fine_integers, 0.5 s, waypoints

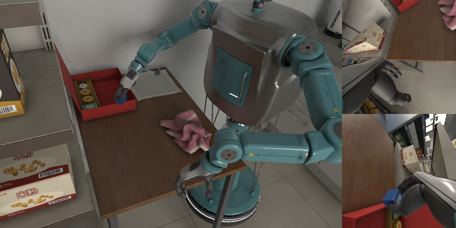R 491 -290 118, 31 -33 -89, 82 57 7, 35, tips 15 21 125, 21 70 125, 4 71 125. L 519 302 132, -7 25 -97, -66 71 23, 56, tips 15 -11 124, 21 -82 126, 4 -82 126. Base. Camera 867 644 827, -44 -63 -63, -84 55 4
49069,-29045,11804,12627,23747,-2057,3523,1520,2050,12463,2088,7049,12543,412,7099,12544,51908,30160,13187,-11126,28796,4042,5633,1509,-1097,12446,2118,-8214,12559,387,-8245,12564,0,0,0

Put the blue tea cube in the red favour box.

52952,-48084,11630,17300,20187,-2737,2041,1611,3442,12224,2037,6224,12348,426,6609,12421,51915,30163,13185,-11126,28794,4053,5640,1470,-1112,12447,2112,-8276,12558,392,-8307,12564,0,-11,-1
